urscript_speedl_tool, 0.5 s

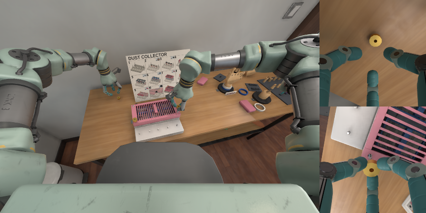R 101 450 352, -8 100 -3, -9 3 100, 18, tips 0 -18 146, 13 8 145, -16 9 146. L -308 511 524, 0 100 0, 100 0 -7, 36, tips 0 26 147, 23 -13 147, -23 -13 146. Base. Head 0 52. Camera 589, 0 79 61, 100 0 0

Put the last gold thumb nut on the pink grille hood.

speedl(in_tool([-0.005, -0.001, 0.000, 0.00, 0.00, 0.00]), a=5) # right
rq_move(249) # right
set_thumb([0.000, 0.000, 0.000]) # right
set_index([0.000, 0.000, 0.000]) # right
set_middle([0.000, 0.000, 0.000]) # right
speedl(in_tool([0.000, 0.004, -0.002, 0.00, 0.00, 0.00]), a=5) # left
rq_move(188) # left
set_thumb([0.000, 0.000, 0.000]) # left
set_index([0.000, 0.000, 0.000]) # left
set_middle([0.000, 0.000, 0.000]) # left
set_base([0.000, 0.021, -0.046])
set_head([0.00, 0.00])
